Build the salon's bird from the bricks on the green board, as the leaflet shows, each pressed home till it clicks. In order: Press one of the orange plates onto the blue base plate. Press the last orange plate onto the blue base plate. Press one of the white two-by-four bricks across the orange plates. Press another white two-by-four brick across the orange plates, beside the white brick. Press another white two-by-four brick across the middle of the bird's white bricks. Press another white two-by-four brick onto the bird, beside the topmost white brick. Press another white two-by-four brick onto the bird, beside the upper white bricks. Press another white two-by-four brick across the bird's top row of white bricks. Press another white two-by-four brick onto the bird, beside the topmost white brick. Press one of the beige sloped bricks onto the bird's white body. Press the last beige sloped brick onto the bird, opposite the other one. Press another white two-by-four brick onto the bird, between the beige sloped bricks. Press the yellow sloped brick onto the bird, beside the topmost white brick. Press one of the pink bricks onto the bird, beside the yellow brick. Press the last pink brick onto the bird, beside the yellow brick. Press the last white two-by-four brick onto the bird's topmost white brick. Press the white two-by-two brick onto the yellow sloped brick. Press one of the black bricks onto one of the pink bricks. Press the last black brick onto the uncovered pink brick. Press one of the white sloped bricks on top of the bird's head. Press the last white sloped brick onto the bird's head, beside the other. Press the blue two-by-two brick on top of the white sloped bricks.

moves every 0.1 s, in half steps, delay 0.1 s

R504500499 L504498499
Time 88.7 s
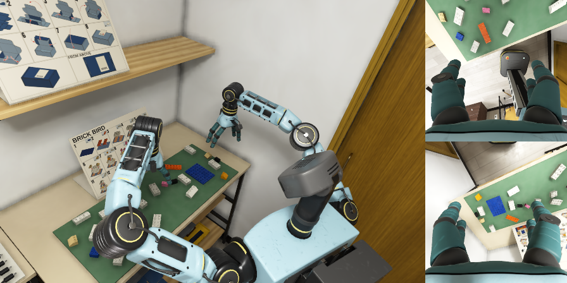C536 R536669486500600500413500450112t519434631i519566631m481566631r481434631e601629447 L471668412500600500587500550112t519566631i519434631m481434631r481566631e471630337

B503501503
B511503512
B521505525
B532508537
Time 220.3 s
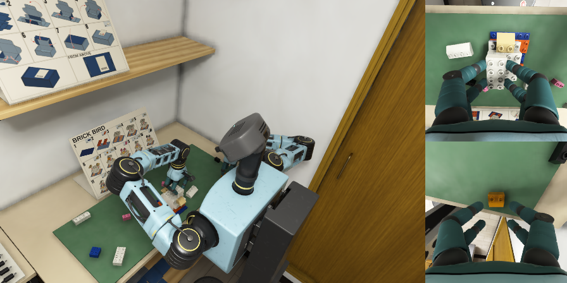C536 R554739514500600500537500593041t518472631i519529631m481528631r481472631e628675494 L492727465501600501440502420025t519520630i519479630m481479630r481520630e455652399

L501512497
L501516497
L501520497
L501524497
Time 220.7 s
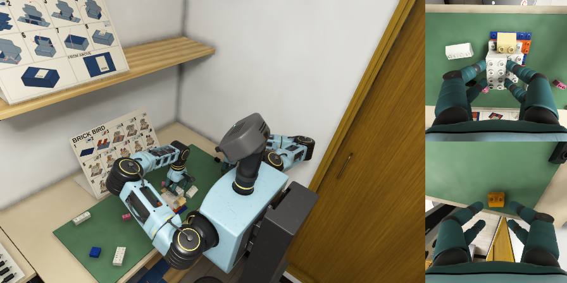C536 R554739514500600500537500593041t518472631i519529631m481528631r481472631e628675494 L492728465501600502440502420025t519520630i519479630m481479630r481520630e455652400

L499526498
L501524496t500476489i500537480m500536481r500464480
L499526496
L499524498
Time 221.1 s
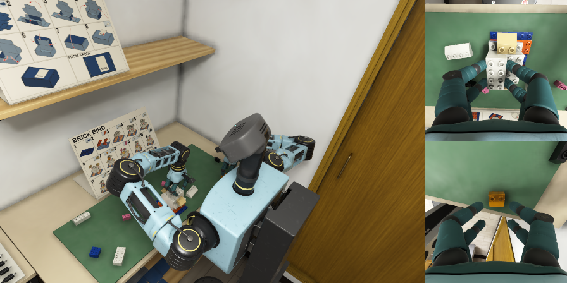C536 R554739514500600500537500593041t518472631i519529631m481528631r481472631e627675494 L492729465501600502440502420024t519520630i519479630m481479630r481520630e455653400

L499514498
L501504497
L501502496
hold
hold
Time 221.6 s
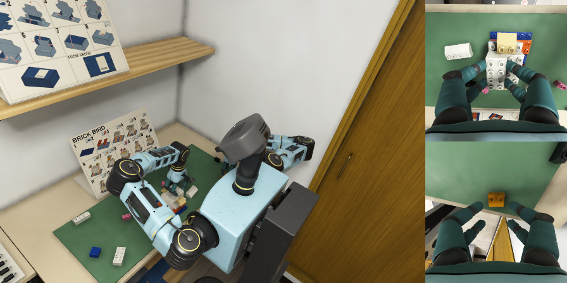C536 R554739514500600500537500593041t518472631i519529631m481528631r481472631e628675494 L492729465501600502440502420025t519520629i519479630m481479630r481520630e455653399

hold
R501506497 L501500497t500487495i500520492m500520492r500480492
R499516498 L501498497t500501500i500501500m500501500r500501500
R499526498 L501496497t500502500i500498500m500498500r500502500
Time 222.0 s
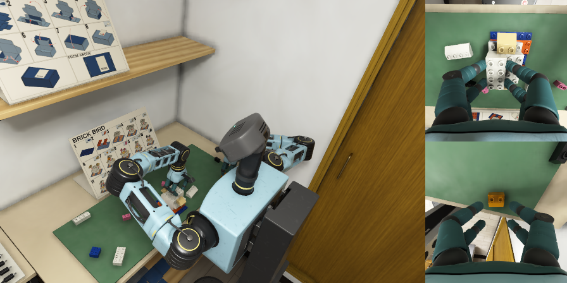C536 R554740514500600500537500593041t518472631i519529631m481528631r481472631e628675494 L492729465501600502440502420027t519521630i519478630m481478630r481521630e455653399

R499530496 L501494497t500503500i500497500m500497500r500503500
R501528496 L499488498
R501520496t500505500i500495500m500495500r500504500 L499480496
R501512497 L499468496i500498500m500499500r500502500e504482499
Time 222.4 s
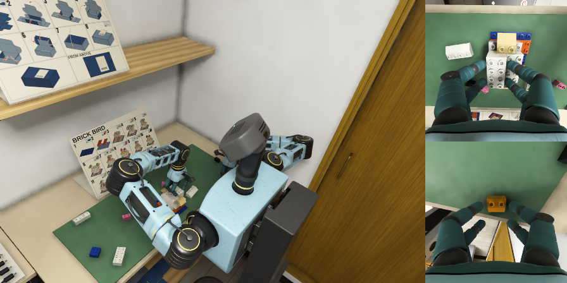C536 R554745514500600500537500593039t518473631i519528631m481528631r481473631e627674495 L492727465501600502440502420032t519524630i519476631m481475631r481524630e455652399

R499506498t500505500i500495500m500495500r500504500 L496462495t500502501i500498500m500498500r500503500
Rt500505500i500495500m500495500r500504500 L486464490500504500500i500498500
R501500497500502500500t500505500i500495500m500495500r500504500 L469474483500508500500t500503501i500498500
Rt500501500i500499500m500495500r500504500 L445488470500514500500r500502501
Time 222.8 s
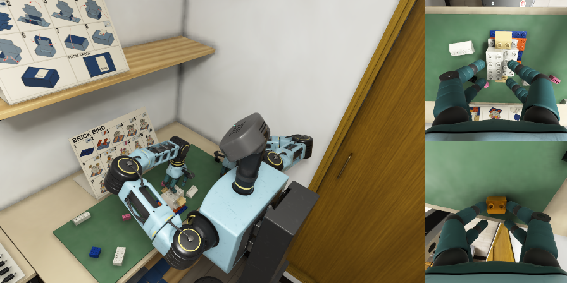C536 R554746514500600500537500593029t518478632i519523631m481521631r481478631e626674496 L490721464501600502438502421036t519526631i519474631m481474631r481526630e454649397

Ri500500499m500495500r500504500 L425500460498518501500
R499500498500500500500t500500499m500495500r500504500 L407512452498524501500e458508440
Rm500495500r500504500 L398520449498526501500m500499500e459512436
Rm500495500r500504500 L392528446499528503500e462512433
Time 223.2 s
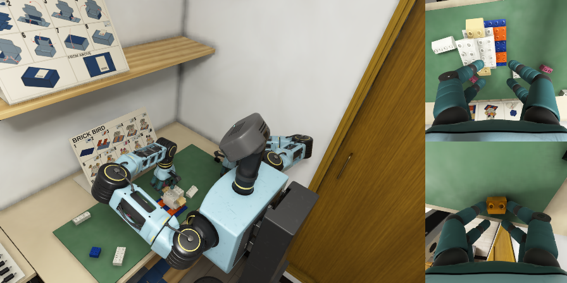C536 R554746514500600500538500593030t518478631i519524631m481516631r481482631e626674496 L474723457501600501428502430038t519527631i519473631m481473631r481528631e447650386

R501498497i500501500m500495500r500504500 L392534446499528503500
Rm500496500r500504500 L392538446499526503500
Rr500504500 L398540449499526503500
R501490497r500504500 L407542452499522503500
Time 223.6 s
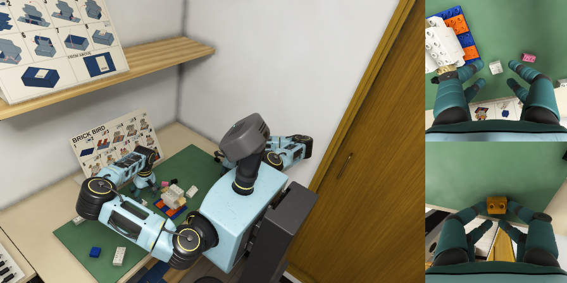C536 R554746514500600500538500593031t518478631i519525631m481511631r481487631e627674496 L456729448501600501418501443038t519527631i519473631m481473631r481528631e441654375

R501478497t500505499i500492499m500492497r500506498 L420540458499520503500
R496456495500502500500t500515495i500476492m500479489r500520490 L438538467499516503500e491516474
R490440491500506500500t500524490i500464483m500468479r500530480 L453532474500512500500
R478430480500516500500t500525488i500463480m500471478r500529479 L469526483500508500500
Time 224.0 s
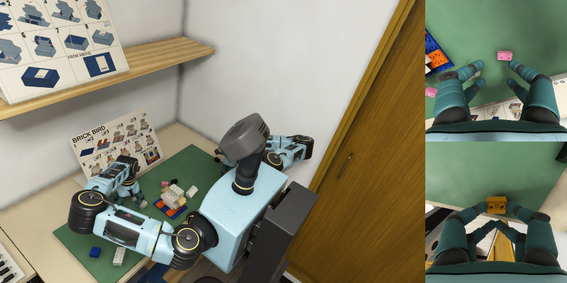C536 R553740513500600500539500592026t518480630i519522631m481504628r481493629e627674495 L443736442500600500412500452038t519527631i519473631m481473631r481528631e439658369

R466430469500526500500t500525488i500463480m500471478r500529479 L482520489
R453436457500534500500m500471479
R445446451500540500500t500524489 L499504496501500502500
R441458446500544500500 L501500497
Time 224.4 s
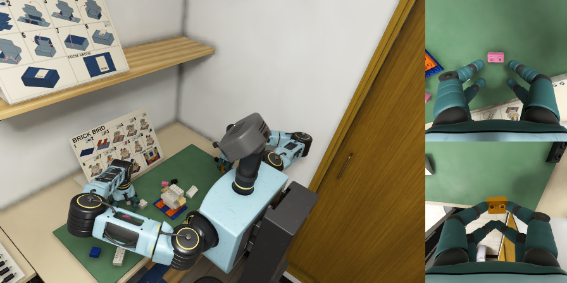C536 R546729507500600500555500583025t518481630i519522631m481503628r481494628e622671500 L441739441500600500411500454038t519527631i519473631m481473631r481528631e438659368

R439464445500546500500
R441470444498546501500
R439474445498546501500
R439478445498546501500
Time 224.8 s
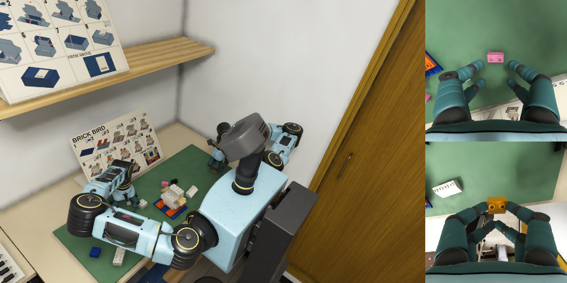C536 R535723498500600500576500565025t518481630i519522631m481503628r481494628e611665508 L441739441500600500411500454038t519527631i519473631m481473631r481528631e438659368

R439482445500546500500
R441484446500546500500
R441486444498546501500
R439486445499546503500e410464516
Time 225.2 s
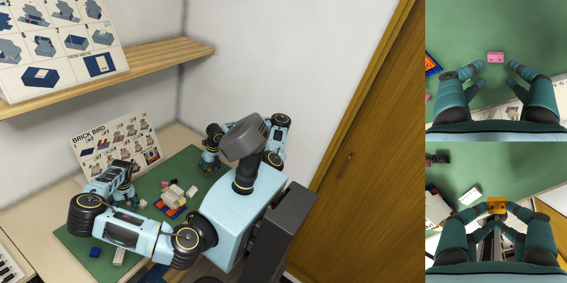C536 R524720489501600500591499541025t518481630i519522631m481503628r481494628e596659513 L441739441500600500411500454038t519527631i519473631m481473631r481528631e438659368

R439488445499546503500e411466512
R439490447501546502500e409468506
R441492446500546500500e410474502
R441494446500546500500e412472497
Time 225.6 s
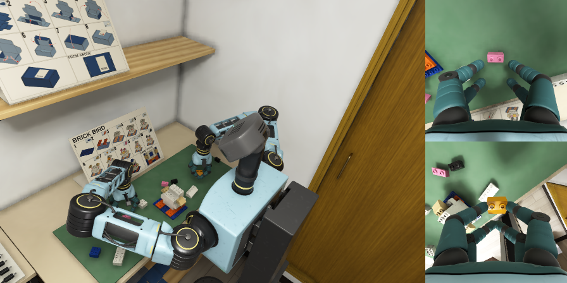C536 R514718479501600500599499514025t518481630i519522631m481503628r481494628e580654515 L441739441500600500411500454038t519527631i519473631m481473631r481528631e438659368

R441494446499546503500
R441496444499544503500
R441496446499544503500
R439498447500546500500
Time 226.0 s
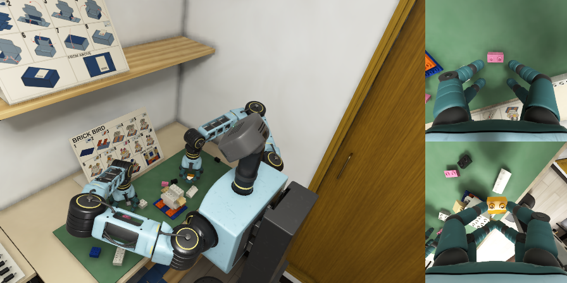C536 R503718470500600500599500487025t518481630i519522631m481503628r481494628e565650513 L441739441500600500411500454038t519527631i519473631m481473631r481528631e438659368

R439500447500546500500
R441502446500546500500
R444504448499544503500
R447506451499540503500i500462479
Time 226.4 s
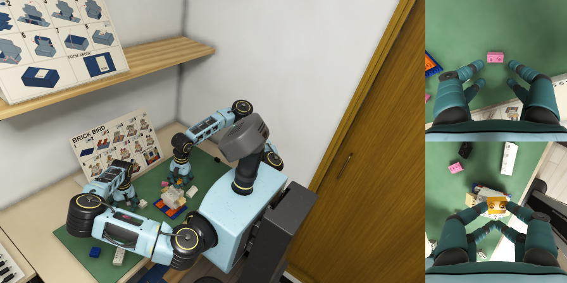C536 R492718461501600500592499460025t518481630i519522631m481503628r481494628e550648508 L441739441500600500411500454038t519527631i519473631m481473631r481528631e438659368

R451508456499536503500
R460508463501530502500e452496470
R469510473501526502500e461496473
R481510481501518502500
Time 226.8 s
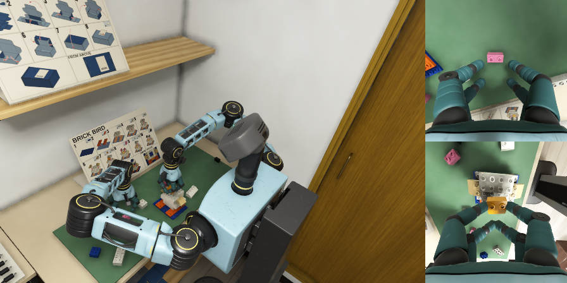C536 R484720454501600500582500443025t518481630i519522631m481503628r481494628e541648502 L441739440500600500411500454038t519527631i519473631m481473631r481528631e438659368

R487512488
R495508493500504500500
R499504498500502500500
hold
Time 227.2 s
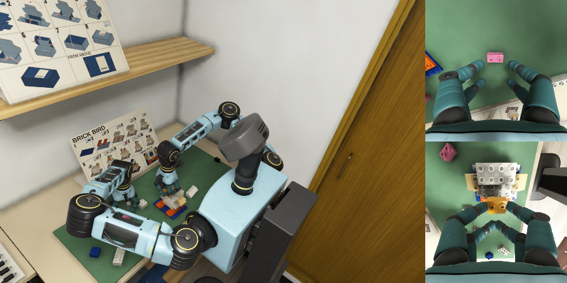C536 R482721453501600500579500439025t518481630i519522631m481503628r481494628e539648501 L441739440500600500411500454038t519527631i519473631m481473631r481528631e438659368

hold
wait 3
R504500501 L503500501
hold
L504498501
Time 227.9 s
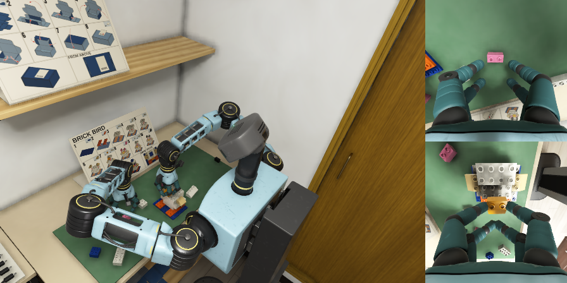C536 R482722453500600500579500439025t518481630i519522631m481503628r481494628e539648501 L441739441500600500411500454038t519527631i519473631m481473631r481528631e438659368

hold
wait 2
Li500499501m500500501
Lt500506502i500494502m500494502r500505501
Lt500518503i500482503m500482503r500518502
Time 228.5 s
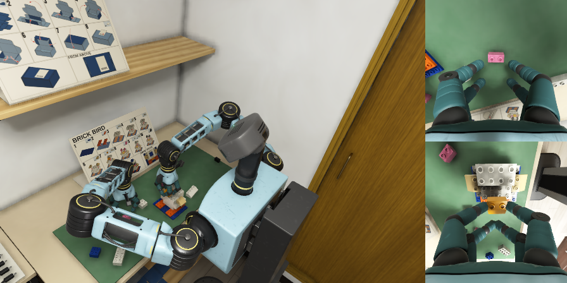C536 R482722453500600500579500439025t518481630i519522631m481503628r481494628e539648501 L441739441500600500411500454041t519529631i519471631m481471631r481529632e438659368

Lt500529501i500470501m500470501r500530501
Lt500529499i500469499m500469499r500531499
Lt500521497i500477497m500477497r500523497
Rm500472479r500528479
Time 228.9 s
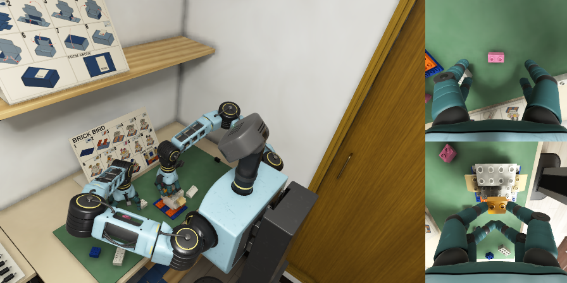C536 R482722453500600500579500439025t518481630i519522631m481503628r481494628e539648501 L441739441500600500411500454106t518562632i519439633m481439633r481561632e438659368

Rt500523490i500462478m500473479r500528480
Rr500527480
R503500501 Lt500494500i500506500m500506500r500494500
R503508501498500501500r500528480 Lt500488500i500512500m500512500r500487500
R503516501497500499500 Lt500488500i500512500m500512500r500488500
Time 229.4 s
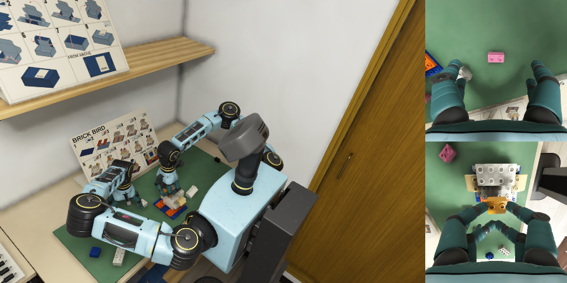C536 R482722453500600500579500439025t518481630i519522631m481503628r481494628e539648501 L441739441500600500411500454108t518562631i519438631m481438631r481562631e438659368

R501524502496500499500m500472479 Lt500489500i500511500m500511500r500489500
R501524502496500499500m500473479r500527480 Lt500488499i500511500m500511500r500488499
R501520502m500472479r500528480 Lt500488493i500511495m500511495r500488494
R502514499 Lt500487487i500511490m500511490r500488488
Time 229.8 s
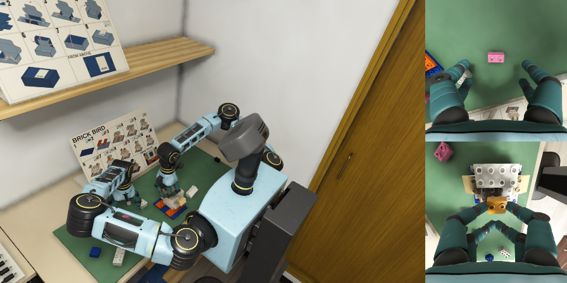C536 R482726453501600498579498439025t518481630i519522631m481503628r481494628e539651502 L441739441500600500411500454077t518546631i519452631m481452631r481547631e438659368

R502510499 Lt500485483i500517483m500517483r500484483
R502508499 Lt500488486i500515484m500515484r500486485
R502510499 Lt500491491i500511488m500511488r500489489
R502512499 Lt500493495i500508492m500508492r500491493
